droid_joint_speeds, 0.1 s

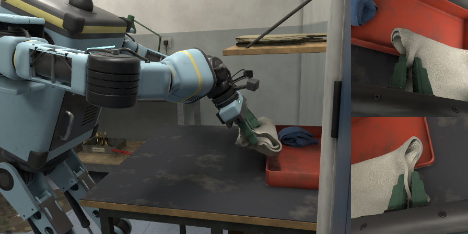R joints 106 23 -91 93 53 -68 79, 610 -44 899, 52 14 -84, 2 -99 -16, 9. L joints 85 34 -70 106 32 -75 72, 604 126 895, 66 -11 -75, 1 -99 16, 11. Torso joints 420. Base. Camera 667 -916 1175, -29 93 -24, 96 29 -5

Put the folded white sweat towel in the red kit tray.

[-0.06, -0.44, -0.06, -0.89, -0.52, 0.50, -0.04, 0.96, 0.15, -0.19, 0.04, -0.90, 0.09, 0.59, -0.43, 0.95, -0.009, 0.000, 0.000, 0.00]
